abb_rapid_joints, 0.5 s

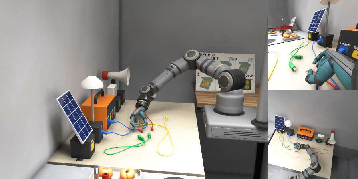R joints 50 71 57 98 4 34 -42, 482 130 26, -40 58 -71, 82 57 0, 11, tips 14 23 90, 14 56 92, 5 37 63. Torso joints 529. Base. Camera 312 1551 579, 14 -96 -25, -99 -15 1
MoveAbsJ [50.2,71.4,56.5,97.5,4.5,34.0,-42.3], vmax, fine, tool0;
g_MoveTo 10.7;
Set_thumb [14.4,23.1,90.5];
Set_index [14.3,55.8,91.8];
Set_middle [5.5,36.9,62.6];
Set_torso [528.6];
Set_base [0.0,0.0,0.0];

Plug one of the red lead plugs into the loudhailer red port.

MoveAbsJ [49.4,75.0,54.8,94.7,3.5,34.3,-44.4], vmax, fine, tool0;
Set_thumb [14.3,23.1,90.4];
Set_index [14.0,56.4,91.7];
Set_base [0.0,0.2,0.0];
